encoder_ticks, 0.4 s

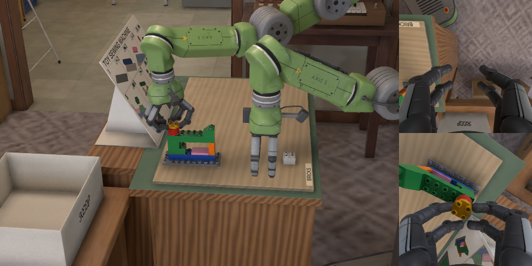R joints -3 62 -6 40 135 125 130, 674 -174 100, -8 -3 -100, 99 15 -8, 27, tips 18 -25 130, 18 17 122, -18 10 126, -18 -11 127. L joints -2 0 71 47 75 -165 -35, 535 180 171, 0 0 -100, 39 92 0, 51, tips 19 33 146, 18 -33 147, -18 -32 147, -18 33 147. Torso joints 711. Base. Camera 968 1285 891, -22 -85 -48, -97 26 -2
2017,2753,1982,2501,3581,3473,3528,27,18,-25,130,18,17,122,-18,10,126,-18,-11,127,2022,2046,2859,2586,2903,172,1647,51,19,33,146,18,-33,147,-18,-32,147,-18,33,147,711,0,0,2048

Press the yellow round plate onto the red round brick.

2013,2739,1991,2513,3555,3500,3513,12,18,-14,127,18,11,127,-18,10,126,-18,-12,127,2021,2047,2861,2583,2904,172,1648,50,19,34,146,18,-34,147,-18,-32,147,-18,33,147,710,0,0,2048
